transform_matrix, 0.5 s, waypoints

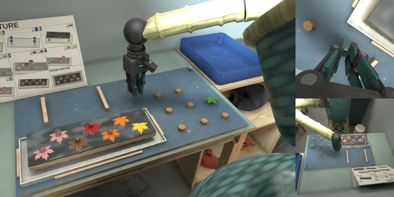R 720 -89 89, 2 0 -100, -20 98 0, 14. Camera 26 230 649, 69 -37 -62, -44 -89 4
matrix: -0.979 -0.201 0.017 0.720 -0.201 0.979 0.002 -0.089 -0.017 -0.001 -1.000 0.089; gripper: 0.014

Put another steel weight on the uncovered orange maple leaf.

matrix: -0.979 -0.202 0.010 0.635 -0.202 0.979 0.006 -0.011 -0.011 0.004 -1.000 0.104; gripper: 0.009
